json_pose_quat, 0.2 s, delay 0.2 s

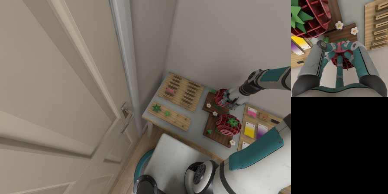R 548 -58 160, 8 0 -100, 95 29 8, 32, tips 0 -21 147, 20 -6 147, 12 21 148, -14 22 148, -20 -6 147. Base. Camera 1 219 831, 44 24 -87, 48 -88 0
{"arm": {"position": [0.548, -0.058, 0.160], "rotation": [0.035, 0.594, 0.803, 0.024], "gripper": 0.032, "thumb": [0.000, -0.021, 0.147], "index": [0.020, -0.006, 0.147], "middle": [0.012, 0.021, 0.148], "ring": [-0.014, 0.022, 0.148], "little": [-0.020, -0.006, 0.147]}, "base": [0.000, 0.000, 0.000]}

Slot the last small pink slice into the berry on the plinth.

{"arm": {"position": [0.552, -0.056, 0.190], "rotation": [0.013, 0.666, 0.746, 0.011], "gripper": 0.028, "thumb": [0.000, -0.022, 0.147], "index": [0.020, -0.007, 0.147], "middle": [0.013, 0.018, 0.147], "ring": [-0.013, 0.018, 0.147]}}
